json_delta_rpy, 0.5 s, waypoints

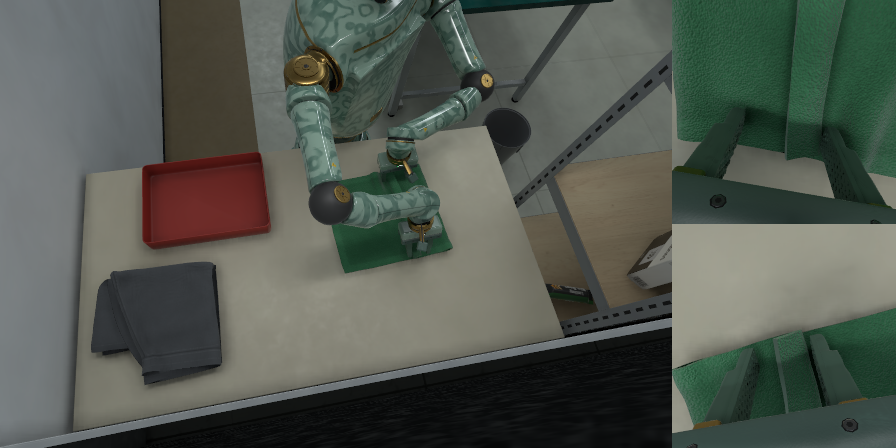R 527 -246 24, 33 -12 -93, -61 -78 -12, 44. L 322 -95 22, 8 10 -99, -61 -78 -12, 64. Base. Camera 542 -726 1136, -21 32 -93, 75 66 6

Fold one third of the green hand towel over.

{"right": {"position": {"x": -4.5, "y": -5.7, "z": 0.2}, "rotation": {"roll": -0.4, "pitch": 0.4, "yaw": 0.0}, "grip": 0.35}, "left": {"position": {"x": -3.7, "y": -5.1, "z": -0.6}, "rotation": {"roll": 0.1, "pitch": -0.1, "yaw": 0.1}, "grip": 0.51}, "base": {"forward": 0.1, "left": -0.1, "turn_left": 0.0}}
